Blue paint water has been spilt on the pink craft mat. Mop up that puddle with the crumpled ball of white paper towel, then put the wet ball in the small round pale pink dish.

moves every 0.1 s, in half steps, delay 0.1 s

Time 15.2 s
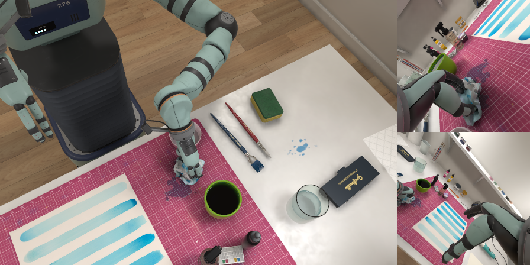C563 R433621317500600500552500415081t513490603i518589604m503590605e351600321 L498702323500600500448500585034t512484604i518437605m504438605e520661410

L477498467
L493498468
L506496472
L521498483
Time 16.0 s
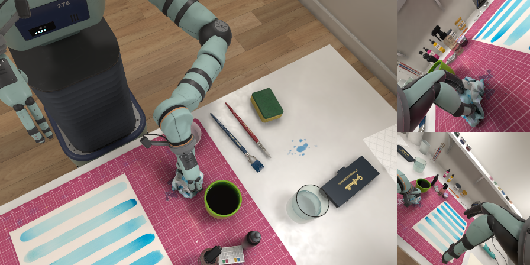C563 R433621317500600500552500415081t513490603i518589604m503590605e351600321 L502702316500600500448500585034t513484604i518438605m504438605e517661407

L515496530
L499496530
L481498525
L467498514
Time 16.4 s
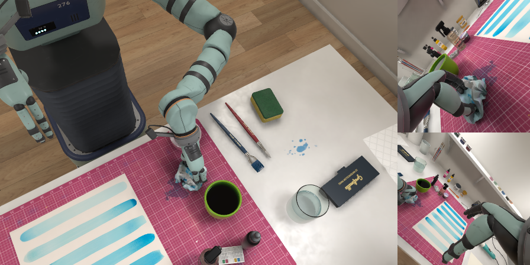C563 R433621317500600500552500415081t513490603i518589604m503590605e351600321 L502702322500600500448500585034t513484604i518437605m504438605e520661411

L462498504
L459496489
L458496478i500501500
L468498471
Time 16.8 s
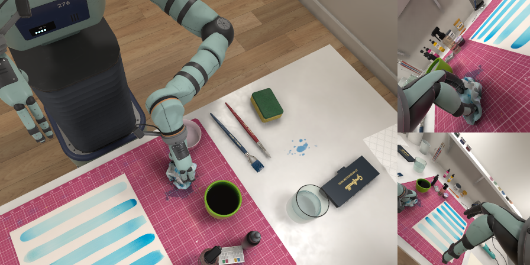C563 R433621317500600500552500415081t513490603i518589604m503590605e351600321 L495702321500600500448500585034t513484604i518437605m504438605e518662408

L482498469
L498496470
L512498474
L521498485i500499500
